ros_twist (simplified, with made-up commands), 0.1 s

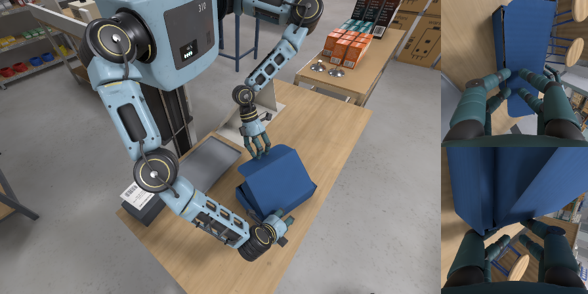R 518 -150 856, 20 72 -67, 18 64 74, 15, tips 19 -16 131, 19 16 131, -19 15 131, -19 -15 131. L 351 -2 972, 45 -22 -86, 78 -37 50, 11, tips 19 14 131, 19 -14 131, -19 -14 131, -19 13 131. Base. Camera 522 -482 1566, -39 54 -74, 84 53 -6

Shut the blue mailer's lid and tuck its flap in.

right_twist: {linear: {x: 0.000, y: 0.000, z: 0.000}, angular: {x: 0.00, y: 0.00, z: 0.00}}
right_gripper: {position: 0.021}
right_thumb: {thumb_x: 0.000, thumb_y: 0.000, thumb_z: 0.000}
right_index: {index_x: 0.000, index_y: 0.000, index_z: 0.000}
right_middle: {middle_x: 0.000, middle_y: 0.000, middle_z: 0.000}
right_ring: {ring_x: 0.000, ring_y: 0.000, ring_z: 0.000}
left_twist: {linear: {x: 0.024, y: -0.011, z: 0.006}, angular: {x: -0.04, y: -0.12, z: 0.00}}
left_gripper: {position: 0.021}
left_thumb: {thumb_x: 0.000, thumb_y: 0.056, thumb_z: -0.001}
left_index: {index_x: 0.000, index_y: -0.060, index_z: -0.005}
left_middle: {middle_x: 0.000, middle_y: -0.063, middle_z: -0.004}
left_ring: {ring_x: 0.000, ring_y: 0.056, ring_z: 0.000}
cmd_vel: {linear: {x: 0.000, y: 0.000}, angular: {z: 0.00}}
